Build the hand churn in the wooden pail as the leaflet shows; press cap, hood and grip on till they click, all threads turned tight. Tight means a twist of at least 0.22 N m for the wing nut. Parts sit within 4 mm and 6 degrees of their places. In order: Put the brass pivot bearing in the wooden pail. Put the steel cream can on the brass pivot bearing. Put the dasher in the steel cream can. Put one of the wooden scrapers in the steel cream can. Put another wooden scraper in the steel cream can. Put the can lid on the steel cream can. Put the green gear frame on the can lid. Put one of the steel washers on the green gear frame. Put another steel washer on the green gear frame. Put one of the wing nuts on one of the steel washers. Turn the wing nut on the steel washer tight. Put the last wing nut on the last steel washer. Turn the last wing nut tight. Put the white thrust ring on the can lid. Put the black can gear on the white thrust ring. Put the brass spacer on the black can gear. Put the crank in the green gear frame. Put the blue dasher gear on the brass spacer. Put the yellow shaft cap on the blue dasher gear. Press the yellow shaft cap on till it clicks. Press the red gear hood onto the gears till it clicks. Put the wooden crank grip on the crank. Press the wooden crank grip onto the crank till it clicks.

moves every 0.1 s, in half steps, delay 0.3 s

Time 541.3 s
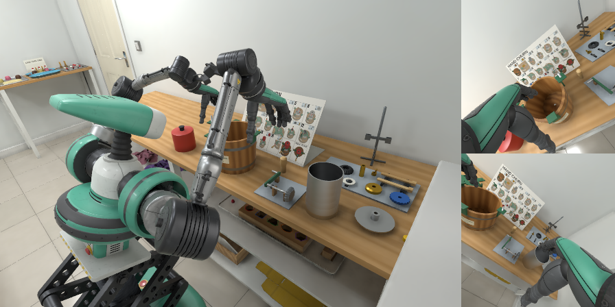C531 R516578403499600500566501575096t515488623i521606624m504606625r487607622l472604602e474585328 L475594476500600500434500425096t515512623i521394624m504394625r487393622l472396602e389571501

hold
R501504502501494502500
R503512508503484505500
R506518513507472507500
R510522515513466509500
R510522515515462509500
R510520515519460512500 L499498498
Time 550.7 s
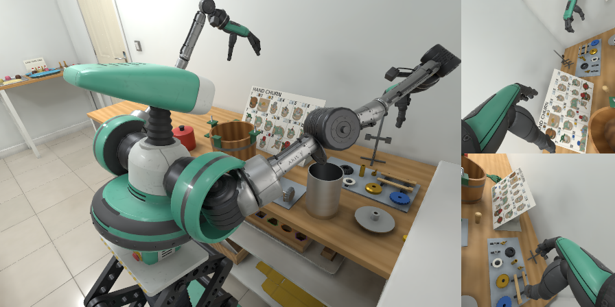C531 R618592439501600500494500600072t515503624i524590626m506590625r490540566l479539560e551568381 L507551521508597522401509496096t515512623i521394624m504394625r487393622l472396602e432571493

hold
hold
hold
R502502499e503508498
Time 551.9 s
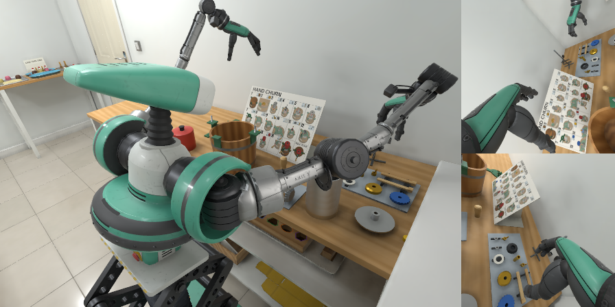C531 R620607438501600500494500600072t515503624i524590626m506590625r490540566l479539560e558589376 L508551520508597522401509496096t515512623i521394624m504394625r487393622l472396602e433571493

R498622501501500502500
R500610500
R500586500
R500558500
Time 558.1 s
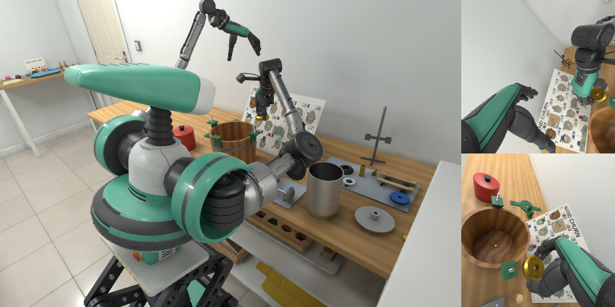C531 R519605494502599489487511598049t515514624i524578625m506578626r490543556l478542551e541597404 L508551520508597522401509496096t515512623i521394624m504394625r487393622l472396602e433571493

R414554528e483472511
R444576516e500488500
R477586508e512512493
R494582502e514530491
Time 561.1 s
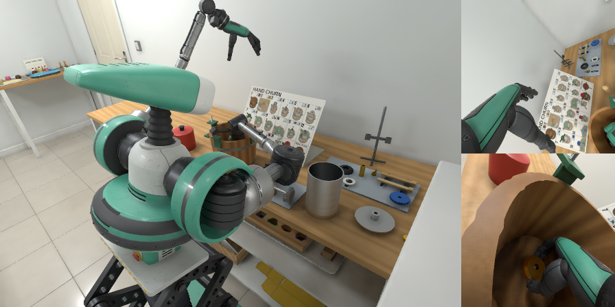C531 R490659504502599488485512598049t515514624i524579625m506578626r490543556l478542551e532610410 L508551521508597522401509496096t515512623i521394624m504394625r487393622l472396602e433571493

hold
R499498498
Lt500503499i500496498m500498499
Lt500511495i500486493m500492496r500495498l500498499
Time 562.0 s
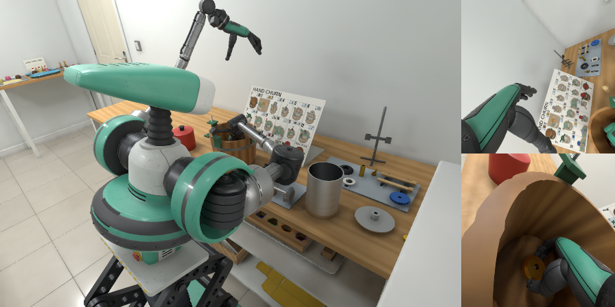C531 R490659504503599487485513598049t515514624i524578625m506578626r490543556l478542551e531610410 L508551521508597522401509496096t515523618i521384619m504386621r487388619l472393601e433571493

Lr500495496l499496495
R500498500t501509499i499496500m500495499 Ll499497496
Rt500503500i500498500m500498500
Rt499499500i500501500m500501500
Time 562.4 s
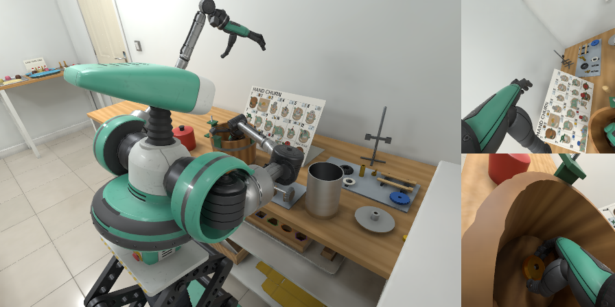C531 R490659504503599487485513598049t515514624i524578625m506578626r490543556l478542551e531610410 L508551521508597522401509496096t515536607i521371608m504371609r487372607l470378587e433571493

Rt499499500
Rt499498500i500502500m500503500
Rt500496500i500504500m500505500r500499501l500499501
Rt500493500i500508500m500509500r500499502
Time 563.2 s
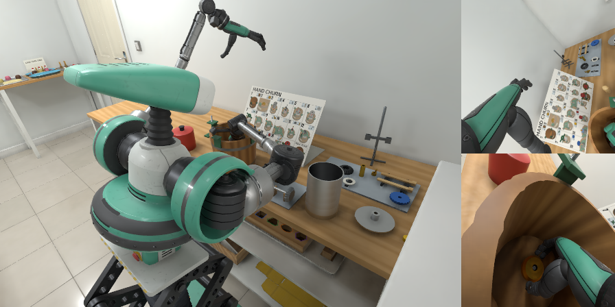C531 R490659504503599487485513598062t515509624i524585626m506585626r490542557l478541552e531610410 L508551520508597522401509496096t515536606i521371607m504370608r487369604l469375583e433571493

R500476500r500499504
R500452500l501500502
R500430500l500500502
R500420500
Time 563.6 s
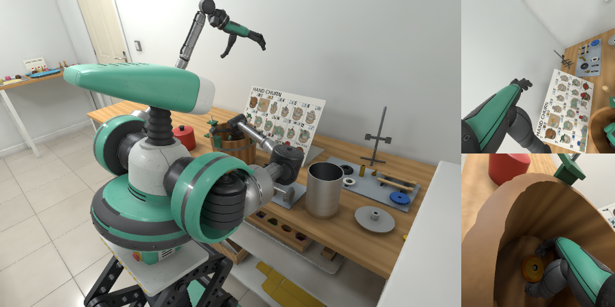C531 R489659503503599487485513598066t515506624i524587626m506588626r490540565l478539557e531610410 L508551520508597522401509496096t515536606i521371607m504370608r487369604l469375583e433571493

R500414500l500500501e503456505
R500414500e502454506
R499414498e499456506
R499416498e494460506
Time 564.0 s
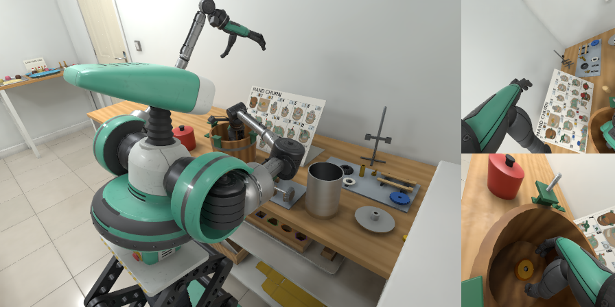C531 R490645504503599488486513598066t515506624i524587626m506588626r490540566l479538559e532605411 L508551520508597522401509496096t515536606i521371607m504370608r487369604l469375583e433571493

R497414499e492460505
R502414499e492458505
R519416488500500500500e506460494
R542418476
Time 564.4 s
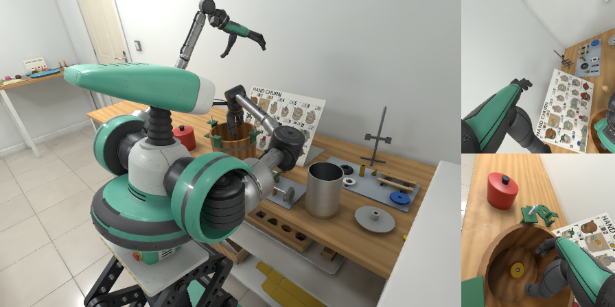C531 R490628504503599488486513598066t515506624i524587626m506588626r490540566l479539559e532596412 L508551520508597522401509496096t515536606i521371607m504370608r487369604l469375583e433571493

R568420457503502501500
R586424446504502500500
R598430438506504501500
R600434437506504501500 L500500496t500497503i500503503m500502503r500503503l501502502
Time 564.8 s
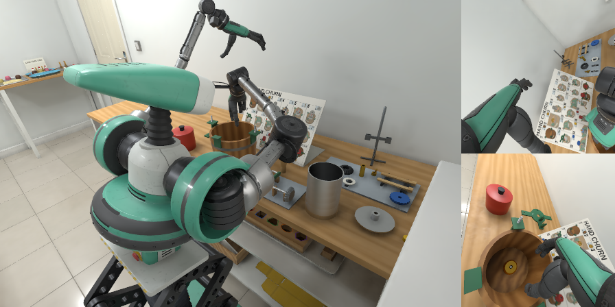C531 R494613502503599488486513598066t515506624i524587626m506588626r490540566l479539559e533588411 L508551521508597522401509496096t515536606i521371607m504370608r487369604l469375583e433571493

R601436439507506500500e553486431 L501506478t500495505i500506505m500505505r500505505l501503505
R601436439509506499500e548484430 L502512454i500506505r500505505l501503504
R601438436510506501500 L504522424500502500500t500497503i500505504m500506504r500506505
R603440435510506501500 L505526400500504500500t500497502m500504503l501502503
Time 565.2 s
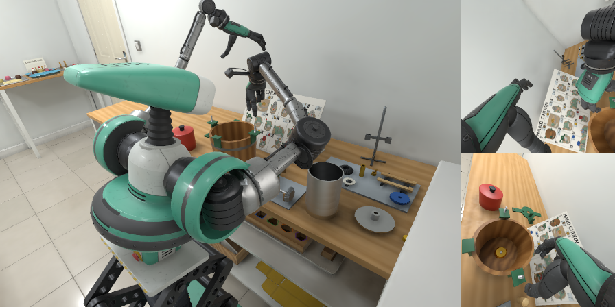C531 R515597489502600492488508599066t515506624i524587626m506588626r490540566l479539559e544585400 L508551520508597522401509496096t515535608i521372609m504371610r487371606l470376585e433571493

R603440435512508500500 L509532383501508502500t500497502l501503503e489522509
R601440436512508500500 L513532378504512502500i500501501m500499500e487504506
R601440436511508498500 L515534377504516502500t500494504i500506503m500503501e492500503
R601442436511506498500 L519536377504520502500t500501500i500501500m500501500l500499499e514506496
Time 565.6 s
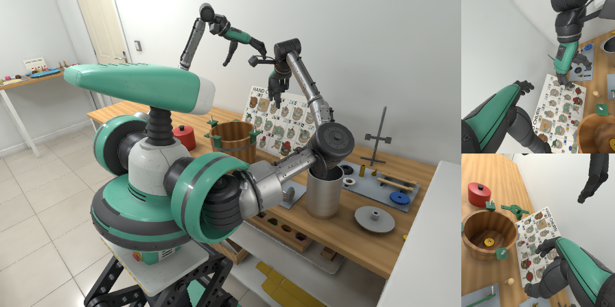C531 R536585477501600500493500600066t515506624i524587626m506588626r490540566l479539559e553583386 L509556504509597523400509497096t515530612i521378614m504378615r487377612l471379589e432577495

R603440438509506499500 L525538378505522504500t500496502i500503501m500503501e531508490
R603440438509506499500 L530540379507524503500t500502499i500497499m500499500e543512485
R603440438509506499500 L537542382506524501500t500501499i500498499e545508481
R601440439509506499500 L542542386506526501500e549506476
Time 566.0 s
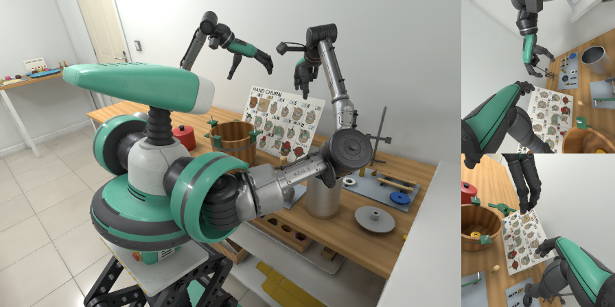C531 R557573464502600508498492600066t515506624i524587626m506588626r490540566l479539559e557581374 L512563479510596525401508509096t515527614i521381615m504379615r487378612l472383593e431578495

R596440442506504498500 L547544390506526501500
R586446448503502498500 L554548395507526500500e550502471
R565458461502502499500 L561554402507526500500e545492469
R543472475 L568556410507526500500e547498466
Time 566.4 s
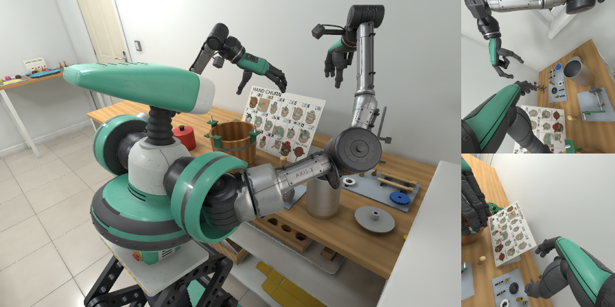C531 R578560452503599514502486599066t515506624i524587626m506588626r490540566l479539559e558577367 L520571455513595528404505527096t515528614i521379614m504378616r487378612l472383592e440580491

R520484487 L575558417506526498500e553510460
L580562424508526497500
L584568435508526497500
L588574444506524498500e542502457
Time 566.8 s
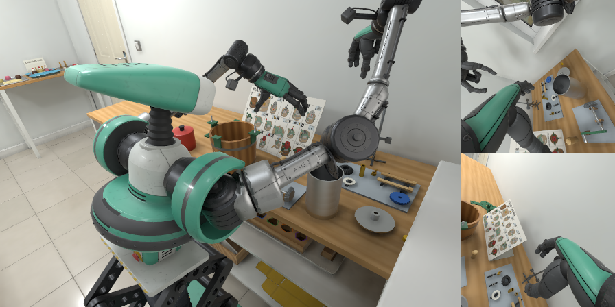C531 R590553445503599515503485599066t515506624i524587626m506588626r490540566l479539559e556569368 L533582436518594531410503544096t515528614i521379614m504378616r487378612l472383592e451579485

L590582455505520497500e527478464
R500498500 L586584467505518497500e519468467
L570588480504516495500e515472472
L556586491502512496500e512488478
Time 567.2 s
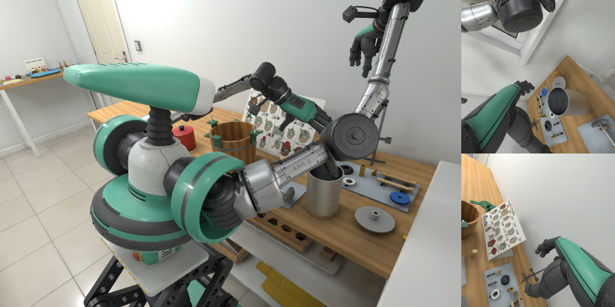C531 R591553445503599515503485599066t515506624i524587626m506588626r490540566l479539559e555568368 L551597422523592532419500559096t515528614i521379614m504378616r487378612l472383592e461582475

L532572499501508497500
L514552503
L502526503
L500508504
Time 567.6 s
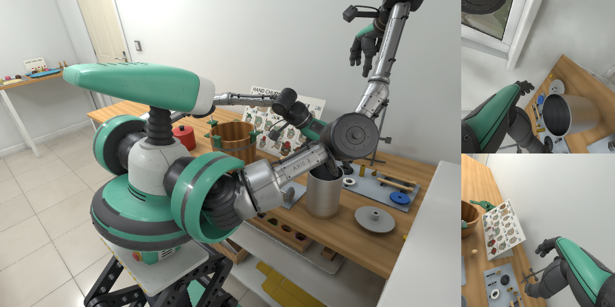C531 R591552444503599515503485599066t515506624i524587626m506588626r490540566l479539559e555568368 L563612418527591532425499566096t515528614i521379614m504378616r487378612l472383592e465577469

hold
hold
L500500500
hold
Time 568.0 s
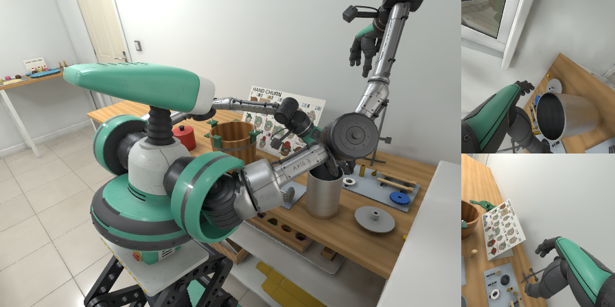C531 R591552445503599515503485599066t515506624i524587626m506588626r490540566l479539559e555568368 L565619418528591531426500568096t515528614i521379614m504378616r487378612l472383592e466580469

R500500500
R500500500
hold
R498500501
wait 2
L497514499
L497532499
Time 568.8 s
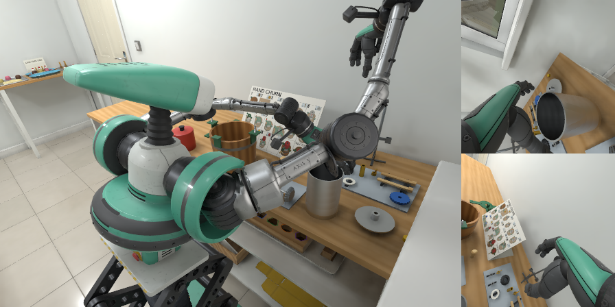C531 R591553445503599515503485599066t515506624i524587626m506588626r490540566l479539559e555568368 L565620418528591531426500567096t515528614i521379614m504378616r487378612l472383592e466580469

L497546499
L498548501502502499500
L498538501
L498526501
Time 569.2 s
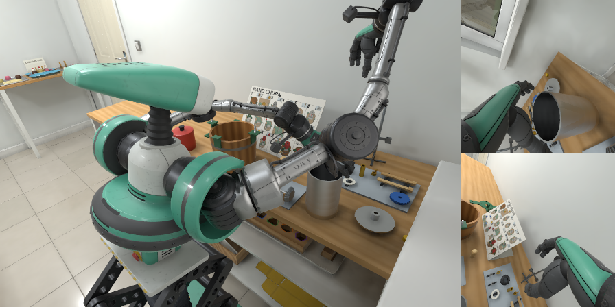C531 R590553445503599515503485599066t515506624i524587626m506588626r490540566l479539559e555568368 L564624418528591531426500567096t515528614i521379614m504378616r487378612l472383592e466581469

hold
L499504498
hold
Lt500495503i500504503m500505503r500506504l500505505
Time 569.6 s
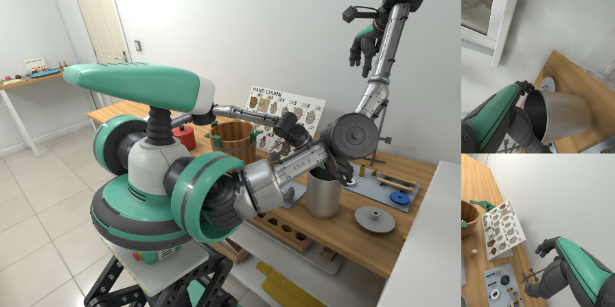C531 R591553445503599515503485599066t515506624i524587626m506588626r490540566l479539559e555568368 L564631419529590532427499568096t515528614i521379614m504378616r487378612l472383592e466585470

hold
Li500504503m500505503r500506504l500505504
Li500505503m500504503r500505503l500506504
Lt500499501i500505503m500504503r500505503l500508506
Lt500498501i500504503m500504503r500505503l500507504
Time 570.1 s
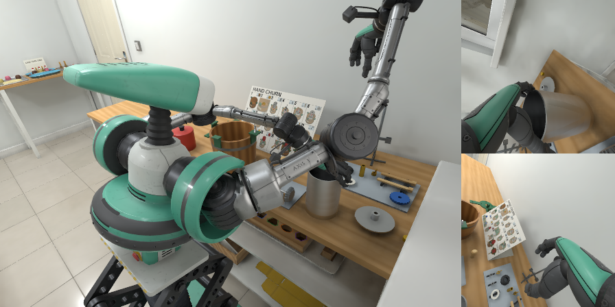C531 R591553445503599515503485599066t515506624i524587626m506588626r490540566l479539559e555568368 L564631418529590532427499568096t515524616i521382617m504383618r487383615l472389597e466585470

Lt500496502i500504503m500504503r500505503
Lt500496503i500501501m500505503r500505503l499500500
Lt500496503i500500499m500505503r500505502
Lt500495503i500499499m500505502r500505501
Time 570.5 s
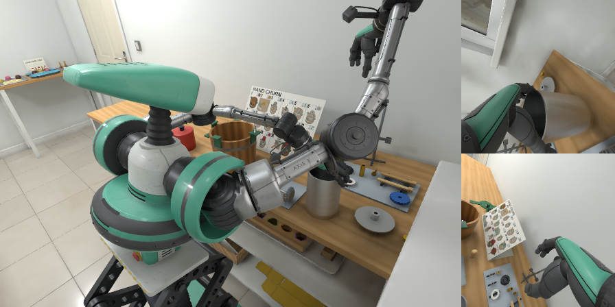C531 R591553445503599515503485599066t515506624i524587626m506588626r490540566l479539559e555568368 L564631418529590532427499568096t515521618i521387620m504387622r488389619l473399604e466585470

Lt500494503m500501500r500505500
Li500502501m500503500r500501500l500499500
Lt500484504i500508503m500506501r500502501
L500500500t501473505i500512504m500510502r500504501
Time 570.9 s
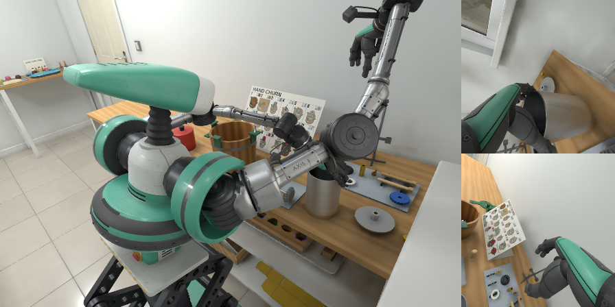C531 R591553445503599515503485599066t515506624i524587626m506588626r490540566l479539559e555568368 L564631418529590532427499568096t515517621i521387620m504391625r488394621l472398603e466585470

Lt501473504i500512504m500512502r501507502
Lt500478503i500512504m501513502r501508502
Lr501508502
Lt499479503
Li499510503
L500490500
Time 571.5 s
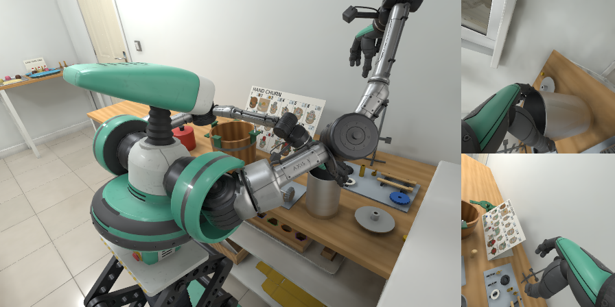C531 R591553445503599515503485599066t515506624i524587626m506588626r490540566l479539559e555568368 L564631418529590532427499568096t516511622i521391622m503391625r487394621l472398604e466585470

L499472498e499482498
L499444498499500498500t497479503e500468496
L499416498t495480502m501513501
L499400498e497448488
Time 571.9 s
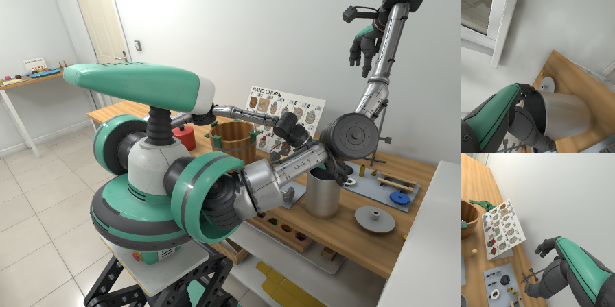C531 R591553445503599515503485599066t515506624i524587626m506588626r490540566l479539559e555568368 L564630419528590532427499568096t517510623i521391622m504391625r487394621l472398604e466585470

L499398498t493480503m501514502e495440484
L499412498e492440484
L497436499e493452488
L499462498e493464488
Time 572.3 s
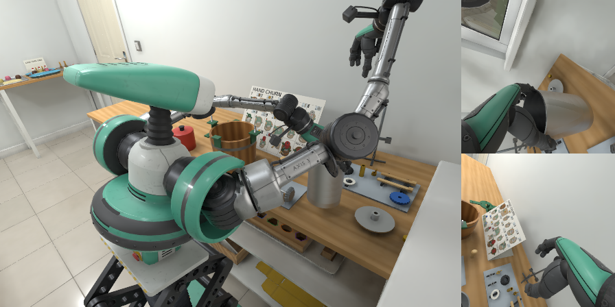C531 R591552445503599515503485599066t515506624i524587626m506588626r490540566l479539559e555568368 L564617418529590531427500568096t518509623i521389621m504390624r487393621l472398604e465578469

L499482498
hold
hold
B500500501
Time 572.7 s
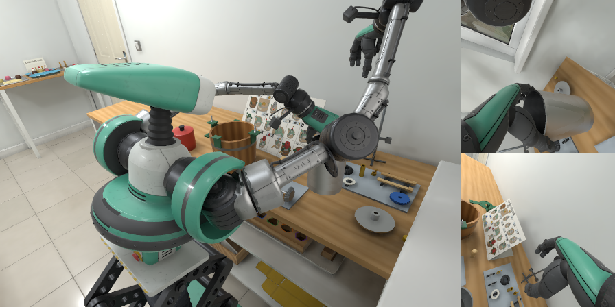C531 R591553445503599515503485599066t515506624i524587626m506588626r490540566l479539559e555568368 L564603418529590531427500568096t515512623i521390621m504390625r487393621l472398604e464568466

B502499508
Lt496479503r502508502 B507498523
B512497540
B516497555
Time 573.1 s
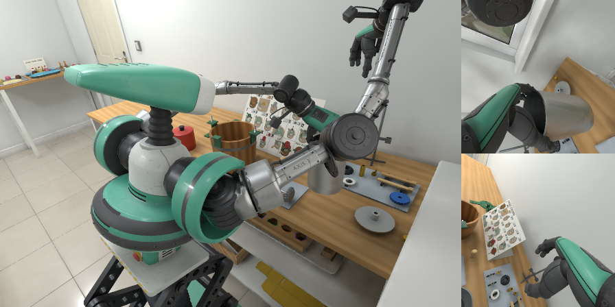C531 R591553445503599515503485599066t515506624i524587626m506588626r490540566l479539559e555568369 L564603419529590531427500568096t515512623i521390621m504390625r487393621l472398604e463567466

L500500507 B518496565
B520496572
B521496574
B521496572
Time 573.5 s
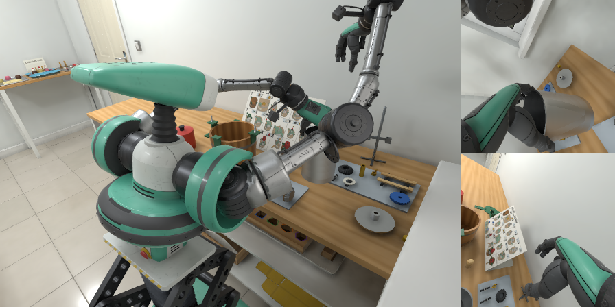C531 R585553466501599516491485598066t515506624i524587626m506588626r490540566l479539559e559569383 L563603437525590535419500558096t515511623i521390621m504390625r488393621l472398604e458567471

B518496565
Lt496481503i499510503r502509502 B515497554
B511497540
B507498524
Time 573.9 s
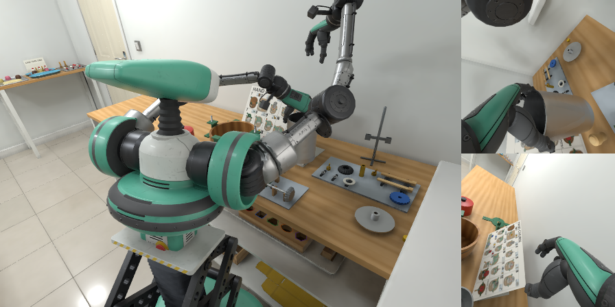C531 R570553501498599515471485595066t515506624i524587626m506588626r490540566l479539559e562568414 L554603468517590539409500541096t515511623i521390621m504390625r488393621l472398604e445567479

hold
hold
hold
R499498498
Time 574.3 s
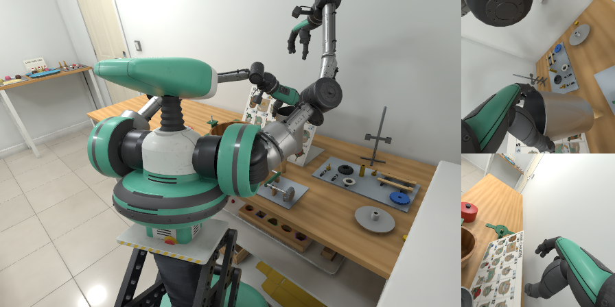C531 R560553517497599515462485591066t515506624i524587626m506588626r490540566l479539559e560568432 L547603482513591540405500531096t515511623i522391621m504390625r488393621l472398604e436567483

hold
hold
hold
hold
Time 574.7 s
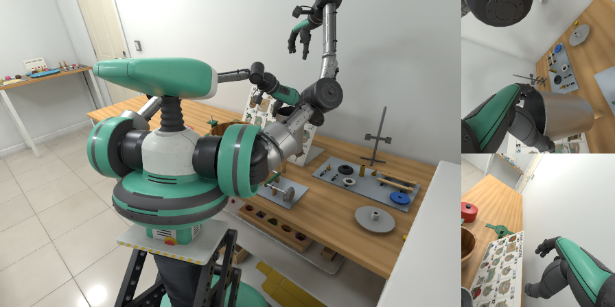C531 R561553516497599515462485591066t515506624i524587626m506588626r490540566l479539559e560568432 L548603481513590541405500531096t515511623i522390621m504390625r488393621l472398604e436567483

L489478512t497482503i498510503m501515502r501510502
L477460527
L461434546e464470506
L449418558500502500500e454464506
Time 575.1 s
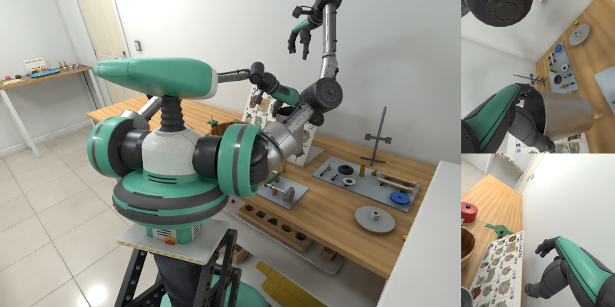C531 R561553516497599515462485591066t515506624i524587626m506588626r490540566l479539559e560568432 L547603481513590540405500531096t515511623i522390621m504390625r488393621l472398604e436567483

L435406565e449466509
L424410562500504500500e445478514
L411416558e434482516
L400428551500504500500e426490518
